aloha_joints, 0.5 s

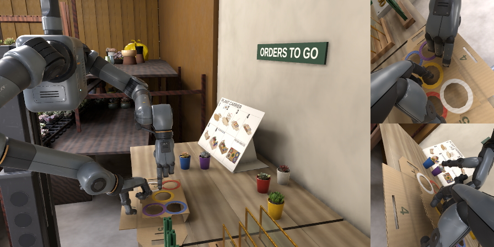R joints -46 54 -19 127 36 -6 -28, 313 -262 36, 38 4 -93, 67 68 30, 39, tips 17 9 115, 27 84 116, 6 44 75, -13 40 67. L joints 59 9 -81 89 57 -70 3, 393 -167 93, 0 40 -92, -2 92 40, 68, tips 17 11 122, 29 -104 124, 6 -44 75, -13 -41 67. Torso joints 803. Base. Camera 285 -1101 540, 20 94 -26, 98 -21 -1
[1.038, 0.154, -1.418, 1.556, 1.000, -1.230, 0.060, 0.71, 0.017, 0.011, 0.122, 0.029, -0.104, 0.124, 0.006, -0.044, 0.075, -0.013, -0.041, 0.067, -0.806, 0.946, -0.337, 2.214, 0.631, -0.097, -0.492, 0.40, 0.017, 0.009, 0.115, 0.027, 0.084, 0.116, 0.006, 0.044, 0.075, -0.013, 0.040, 0.067, 0.803, 0.000, 0.000, 0.000]

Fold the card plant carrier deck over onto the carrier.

[1.038, 0.154, -1.418, 1.556, 0.999, -1.230, 0.061, 0.71, 0.017, 0.011, 0.123, 0.029, -0.105, 0.124, 0.006, -0.044, 0.074, -0.013, -0.041, 0.066, -0.815, 0.944, -0.335, 2.219, 0.626, -0.097, -0.494, 0.40, 0.017, 0.009, 0.115, 0.027, 0.083, 0.117, 0.006, 0.044, 0.076, -0.013, 0.040, 0.066, 0.803, 0.000, 0.000, 0.000]
